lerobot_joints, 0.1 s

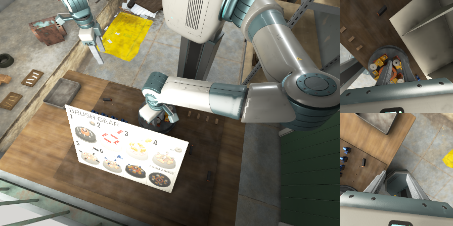R joints 102 59 -101 135 -87 85 -55, 435 -272 153, 0 0 -100, -76 -65 0, 72. L joints 104 37 -112 116 -85 70 -21, 532 151 113, -1 -5 -100, 99 -13 0, 31. Torso joints 723. Base. Camera 729 333 746, -37 -23 -90, -58 81 3
{"right_j1.pos": 101.5, "right_j2.pos": 58.6, "right_j3.pos": -101.2, "right_j4.pos": 135.1, "right_j5.pos": -86.8, "right_j6.pos": 84.9, "right_j7.pos": -55.1, "right_grip.pos": 56, "left_j1.pos": 103.7, "left_j2.pos": 36.5, "left_j3.pos": -112.4, "left_j4.pos": 116.2, "left_j5.pos": -85.1, "left_j6.pos": 69.9, "left_j7.pos": -21.0, "left_grip.pos": 24, "t1.pos": 722.9, "forward.pos": 0.0, "left.pos": 0.0, "turn_left.pos": 0.0}

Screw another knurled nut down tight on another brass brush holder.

{"right_j1.pos": 101.5, "right_j2.pos": 58.6, "right_j3.pos": -101.2, "right_j4.pos": 135.1, "right_j5.pos": -86.8, "right_j6.pos": 84.9, "right_j7.pos": -55.1, "right_grip.pos": 56, "left_j1.pos": 104.9, "left_j2.pos": 35.5, "left_j3.pos": -114.1, "left_j4.pos": 117.1, "left_j5.pos": -86.5, "left_j6.pos": 69.3, "left_j7.pos": 15.6, "left_grip.pos": 24, "t1.pos": 723.2, "forward.pos": 0.0, "left.pos": 0.0, "turn_left.pos": 0.0}
